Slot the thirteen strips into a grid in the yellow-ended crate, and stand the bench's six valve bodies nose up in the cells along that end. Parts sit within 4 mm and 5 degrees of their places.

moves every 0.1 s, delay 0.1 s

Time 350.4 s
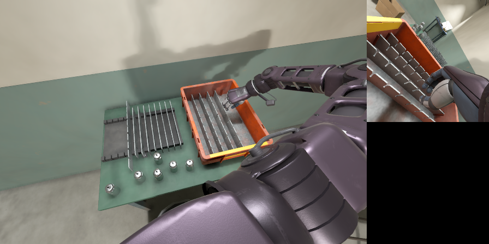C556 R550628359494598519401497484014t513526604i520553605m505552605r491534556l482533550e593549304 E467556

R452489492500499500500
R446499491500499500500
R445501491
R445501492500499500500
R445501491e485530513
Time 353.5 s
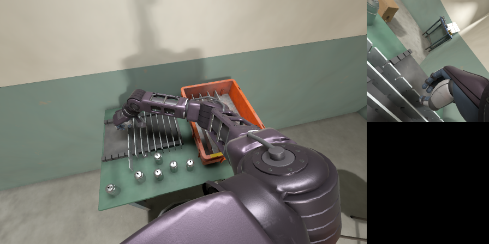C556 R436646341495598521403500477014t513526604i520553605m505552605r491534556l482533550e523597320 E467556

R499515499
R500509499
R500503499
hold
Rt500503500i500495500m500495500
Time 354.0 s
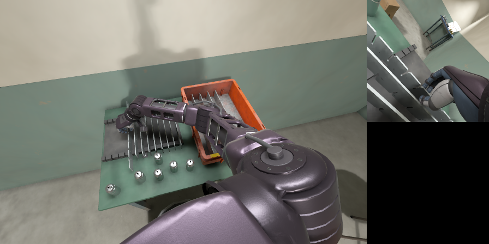C556 R436652342495598521403500477014t513526604i520553605m505552605r491534556l482533550e522599319 E467556

hold
Rt500503501i500494500m500495500
Rt500503501i500494500m500495500
Rt500504500i500494500m500495500
Rt500506500m500495500
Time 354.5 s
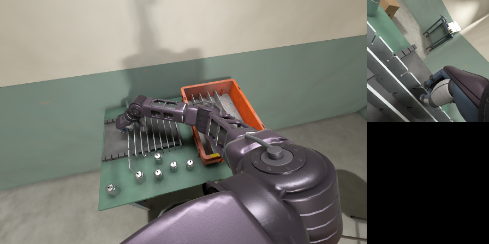C556 R436652342495598521403500477002t513530605i520545606m505545605r491534556l482533550e522599319 E467556

R500498499
R500489499t500506498i499497499m500499499
R500478499t501510496i498495498m500497497r500500497l500500498e504490508
R500462499m500496497l501500498
R500451498t501511496i498493497m499494497
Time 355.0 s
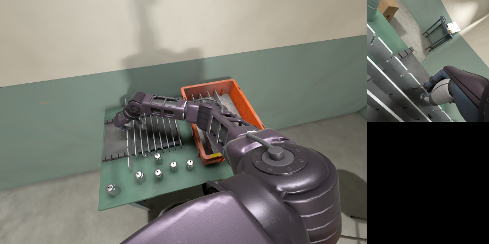C556 R436643342495598521403500477000t513532605i520544606m506544605r492534553l482533548e523595321 E467556

R501444498r500500498l501501498
R505444499r500500498
R517451502r500500498l500500498
R531460504
R544475506499499501500m500495498r500500498l500500498
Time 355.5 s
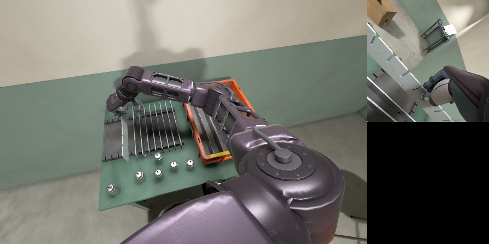C556 R443617343495598521403500477000t513532605i520543606m505543605r492534551l482534546e531585328 E467556

R552489507499498501500
R555497507500497500500
R555499507500497500500r500501498l500501498
R556500508
R556501508499498500500
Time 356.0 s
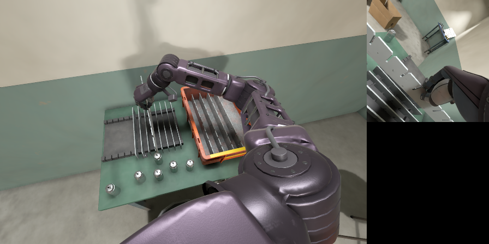C556 R471614347493598520404498473000t513532605i520543606m505544605r492534548l482535543e557580325 E467556

R556501508
R555500508500498501500i499494498r500501499
R555500508500498501500
R554500508499498500500
R555500508499498500500
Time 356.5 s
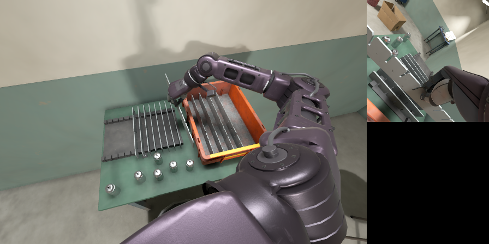C556 R500614351491598519405497470000t513532605i521543606m505544606r492535547l482535543e579570316 E467556

R555500509500498500500
R555500508500498500500
R554500508500498500500
R555499508500498500500
R554500508500498500500
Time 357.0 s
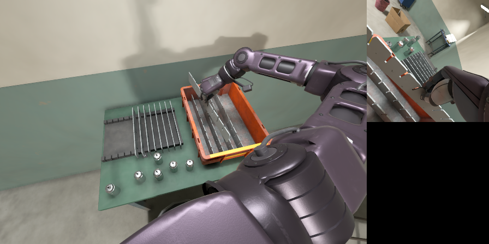C556 R529614356489598519406496467000t513532605i521543606m505544606r492535547l482535543e591554307 E467556

R555500508499498500500
R555500508499498501500
R554500508500498501500
R552500508500498500500
R540500505
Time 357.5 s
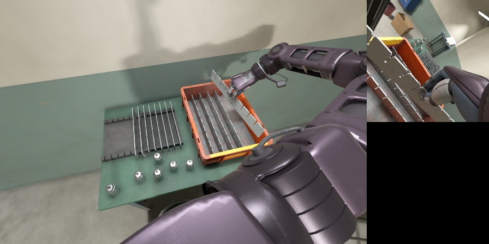C556 R558614360487597518407494464000t513532605i521543606m505544606r492535547l482535543e593547304 E467556

R528500503500498499500i497494498m500494497r500501500
R514500501
hold
R499499499500500500500
hold
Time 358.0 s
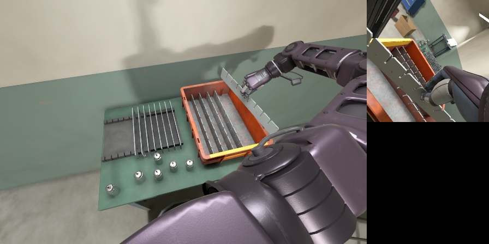C556 R566615361487598518408494462000t513532605i520542606m506543605r492536547l482535543e593548304 E467556

hold
R498507500
R498514500499500500500
R497519500498500501500
R497520500
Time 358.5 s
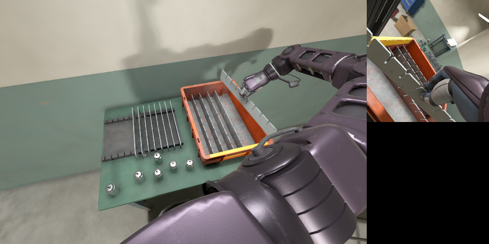C556 R565619362486598516408493462000t513532605i520542606m506543605r492536547l482535543e592552305 E467556

R498523499499501500500
R499525499500502500500
R499524499500503500500
R499522499500505500500
R498515499501507500500
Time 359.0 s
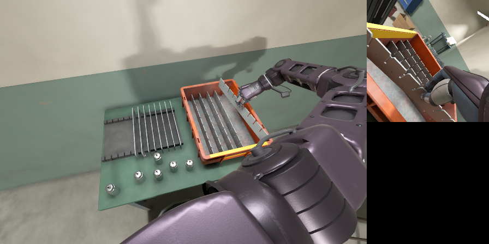C556 R565632362486598516406492466000t513532605i520542606m506543605r492536547l482535543e590560307 E467556

R499510499501508500500
R500504499500507499500
R499502499500506499500
R499500500500505500500
R499501499500504500500t502511496i499495498m499493496
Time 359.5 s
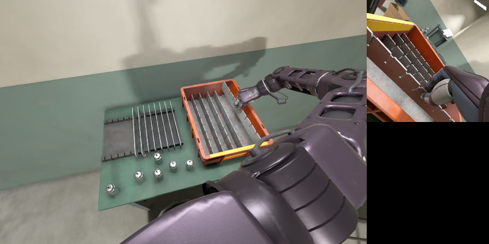C556 R565635362488598518403492478000t513532605i520542606m506543605r492536547l482535543e591559306 E467556

R499500499
R499499499500501500500
Ri499497499m499495497
hold
hold
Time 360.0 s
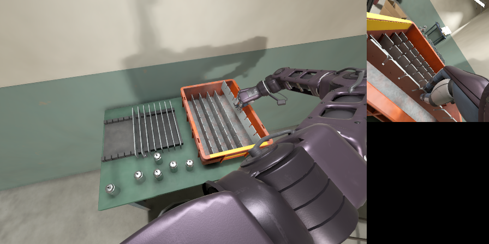C556 R565635362488598518402492480000t513531605i520541605m505542605r492536547l482535543e591558306 E467556

R498500499500501499500
R498500499500502498500
R498500499500502497500
R498500499500502497500
R498501500500502497500
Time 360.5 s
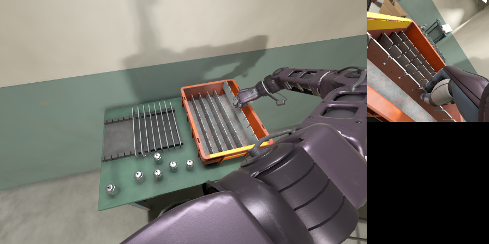C556 R565636362492598518402495483000t513531605i520542605m505543605r492536547l482535543e592557306 E467556

R498502500500502498500
R498506500
R499509499500501499500
R499507498
hold
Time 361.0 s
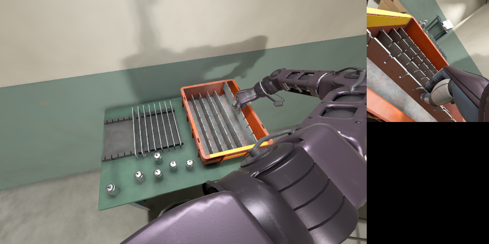C556 R565638362495598519401498485000t512531605i520542605m505542604r492536547l482535543e592558306 E467556

hold
hold
R499500499
R499496499499499500500
R500495499500498502500
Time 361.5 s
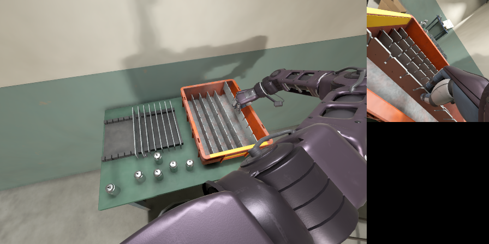C556 R564637362495598518401498485000t512531605i520542605m505543604r492536547l482535543e592557306 E467556

R501495499501497503500
R500497499501497502500
hold
hold
hold
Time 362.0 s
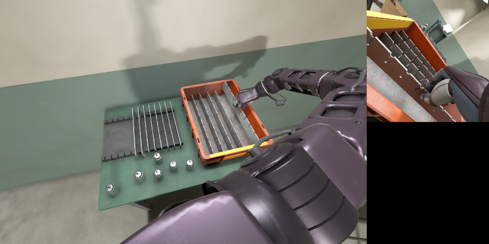C556 R565636362491598518402495481000t513531605i520542605m505543605r492536547l482535543e592558306 E467556

R499501499500500499500
R499503499500499498500
R499507499
R499509500
R500506499
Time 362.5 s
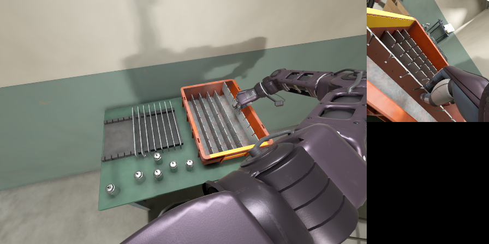C556 R565639362493598518402496480000t513531605i520542605m505543605r492536547l482535543e591560306 E467556

hold
R499499499
hold
R499501500
R499506499
R499513499
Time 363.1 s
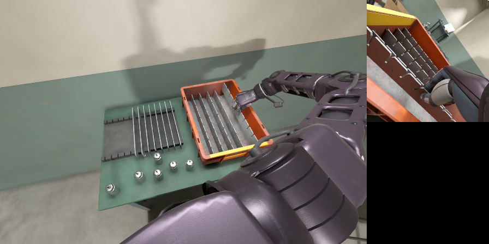C556 R565640362493598518402496480000t513531605i520542605m505543605r492536547l482535543e591561306 E467556

R499518499t503512496i500498499m499495498
R499520500501500500500
R499519500e493516503
R499516499t502509497m500497498e493512504
R499509499t501503499i500499500m500499499
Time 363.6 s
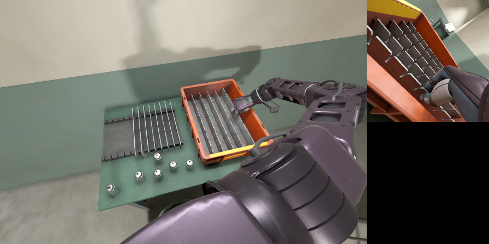C556 R565650362493598519402496480000t513531605i520542605m505543605r492536547l482535543e588569308 E467556

R499503499t500499500i500501501m500501500
Rt500497500i500504501m500504500
Rt500495500i500506501m500505500
Rt500493499i500513500m500508500r500498502l500500502
Rt500496500i500514501r500499503l500499503
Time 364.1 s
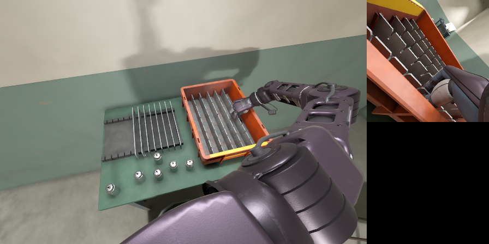C556 R565651362493598519402497480006t513527605i520544606m505547605r492536547l482535543e587570308 E467556

Rt500501500i500507499r500498506l501498505
Rt500502500i500501499l500499503
Rt500502500r500500502l500500503
Rr500500502l500500501
Rl500500501
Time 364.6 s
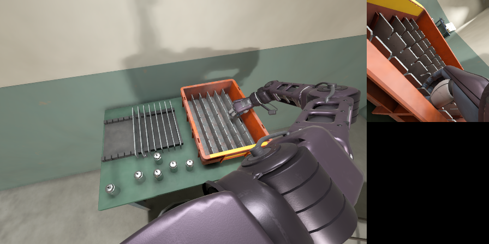C556 R565651362493598519402497480014t513526604i520553606m505552605r492534553l482534548e587570308 E467556

Rl500500501
R499498499r500500502
R499489499l501499501
R499478499
R499463499
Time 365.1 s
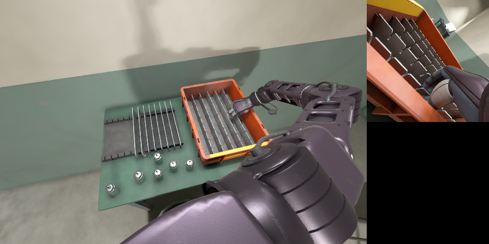C556 R565649362493598519402497481014t513526605i520553605m505552605r492534556l482533550e589566307 E467556

R497452499
R489450497
R478456495
R463473493
R451489491
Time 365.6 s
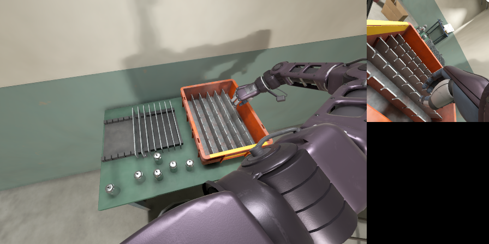C556 R559626361493598519402497481014t513526605i520553605m505552605r492534556l482532550e593549304 E467556

R445499489500500500500
R444501489500499500500
R443501489500499500500
R445501489
R445501489
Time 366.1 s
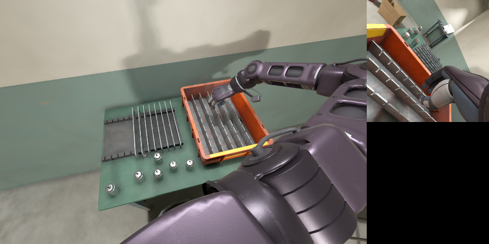C556 R531626355494598519402498480014t513526605i520553605m505552605r492534556l482532550e591557307 E467556

R445501489501500500500
R445501489
R445501489500499499500
R444501488
R446501489e467526517
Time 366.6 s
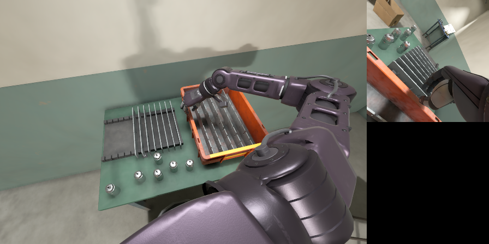C556 R502626350494598519402499478014t513526605i520553605m505552605r492534556l482532550e579574314 E467556

R445501488
R445501488501500500500
R445502488
R445504489
R447509489500499500500
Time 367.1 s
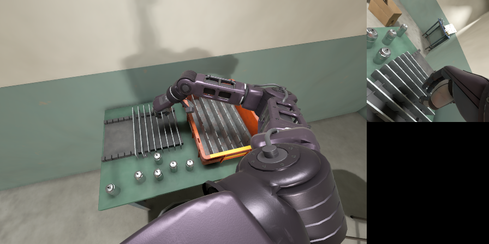C556 R473628344495598520402499478014t513526605i520553605m505552605r492534556l482532550e558586322 E467556

R449515489
R451521489
R455524490501500500500
R465522492
R476516494
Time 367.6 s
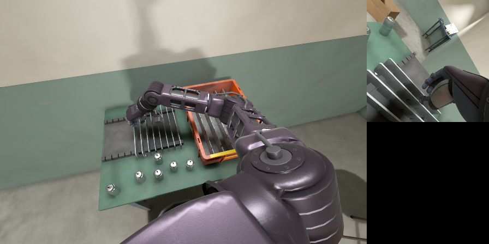C556 R448637339495598520403500477014t513526605i520553605m505552605r492534556l482532550e535595322 E467556

R489508496
hold
R500500499
hold
R500500499
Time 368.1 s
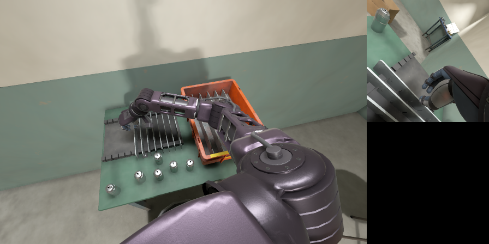C556 R444641339495598520403500477014t513526605i520553605m505552605r492534556l482532550e532597321 E467556

R500505499
R500512499
R499518499
R498521499
R499519499
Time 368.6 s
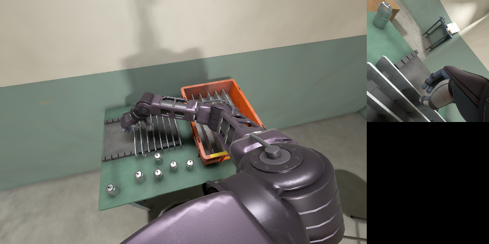C556 R444647339495598520403500477014t513526605i520553605m505552605r492534556l482532550e531599319 E467556

R500516499
R500509499
hold
hold
Rt500505500i500494500m501496501
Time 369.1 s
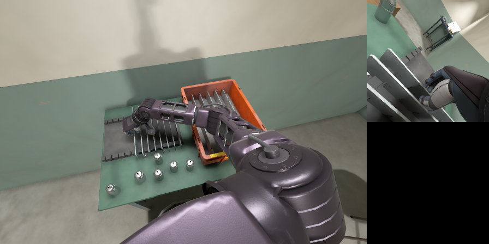C556 R444652339495598520403500477014t513526605i520553605m505552605r492534556l482532550e531601318 E467556

hold
Rt500505500i500494500m500495500
Rt500505500i500494500m500494500
Rt500505500i500495500m500494500
Rt500505500
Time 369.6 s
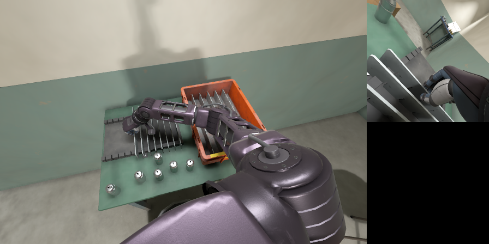C556 R444652339495598520403500477001t513532605i521545606m506545606r492534556l482532550e531601318 E467556

Rt500504498i499496498m500499498r500500499
Rt501509496i498495498m499497497r500500498l500501499
R499498499t501510496r500500497l500500498
R499490499t501511496i498494498m499496498
R499478499t501510497r500500498l501500498
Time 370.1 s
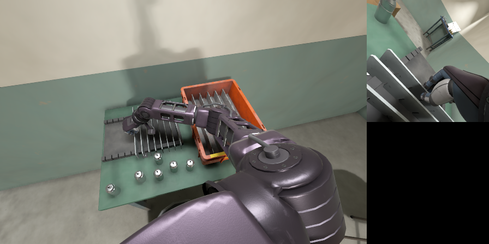C556 R443650339495598520403500477000t512533604i520544606m505545605r492534553l482533548e531600318 E467556

R500464499r500500498l501500498
R501453499
R502447500r499500498l500500498
R505447502500501499500
R513456507500505499500r500500498l500500498
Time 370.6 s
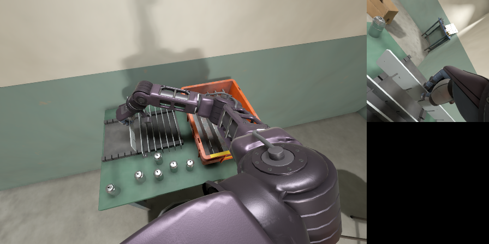C556 R445627339495598520402500478000t512533605i520544606m505545605r492534551l483533545e533592324 E467556

R522467512501509500500
R530480516501514501500r500501498l500501499
R534490519501517501500
R538496521501519500500e535492498
R539499522501519500500
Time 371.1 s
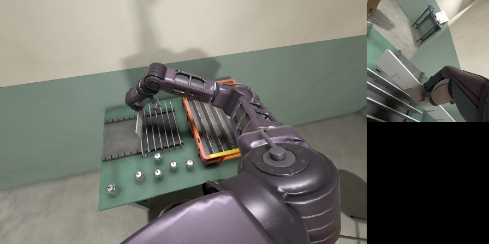C556 R460617348500597523400499503000t512533605i520544606m505545605r492535548l482534544e547586325 E467556

R540500523501519501500r500501499l500501499
R540500523502519501500
R541500523502519500500
R541500523501518500500
R540499523501518500500
